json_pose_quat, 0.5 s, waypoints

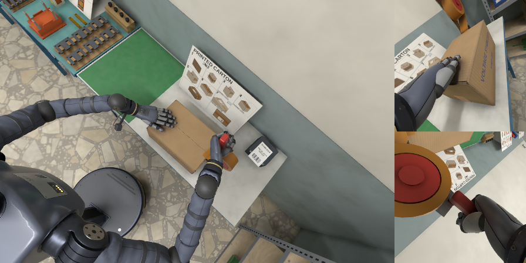R 615 -419 1225, 90 -43 0, 41 86 -30, 0, tips 20 57 109, 21 38 77, 5 34 75, -9 29 71, -19 32 82. L 541 -86 955, 12 -24 -96, -41 87 -26, 30, tips 55 -104 74, 27 -143 97, 4 -153 102, -18 -145 97, -40 -123 85. Base. Camera 314 -335 1969, 30 6 -95, 56 -82 13
{"right": {"position": [0.615, -0.419, 1.225], "rotation": [0.658, 0.048, 0.706, -0.258], "gripper": 0.000, "thumb": [0.020, 0.057, 0.109], "index": [0.021, 0.038, 0.077], "middle": [0.005, 0.034, 0.075], "ring": [-0.009, 0.029, 0.071], "little": [-0.019, 0.032, 0.082]}, "left": {"position": [0.541, -0.086, 0.955], "rotation": [0.032, -0.216, 0.967, -0.129], "gripper": 0.030, "thumb": [0.055, -0.104, 0.074], "index": [0.027, -0.143, 0.097], "middle": [0.004, -0.153, 0.102], "ring": [-0.018, -0.145, 0.097], "little": [-0.040, -0.123, 0.085]}, "base": [0.000, 0.000, 0.000]}

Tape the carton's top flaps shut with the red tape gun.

{"right": {"position": [0.625, -0.336, 1.224], "rotation": [0.646, -0.022, 0.686, -0.333], "thumb": [0.026, 0.074, 0.098], "index": [0.020, 0.033, 0.075], "middle": [0.005, 0.035, 0.074], "ring": [-0.009, 0.029, 0.070], "little": [-0.016, 0.031, 0.080]}, "left": {"position": [0.540, -0.083, 0.947], "rotation": [0.024, -0.218, 0.969, -0.111], "gripper": 0.015, "thumb": [0.055, -0.104, 0.075], "index": [0.027, -0.141, 0.099], "middle": [0.003, -0.147, 0.109], "ring": [-0.018, -0.144, 0.097], "little": [-0.040, -0.123, 0.084]}, "base": [0.000, 0.000, -0.001]}
